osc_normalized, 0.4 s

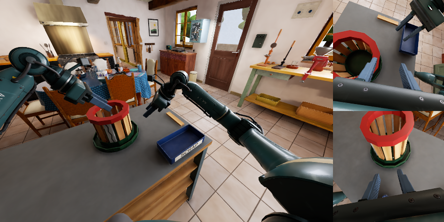R 544 -97 201, 32 58 -75, 90 -44 4, 42. L 542 61 271, 13 -60 -79, -95 -31 7, 56. Base. Camera 113 -30 491, 78 -29 -56, -35 -94 0

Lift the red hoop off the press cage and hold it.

[0.008, 0.042, 0.011, -0.020, 0.011, 0.011, 0.24, 0.146, 0.064, -0.146, 0.287, 0.012, 0.101, -0.01, 0.000, 0.000, 0.000]
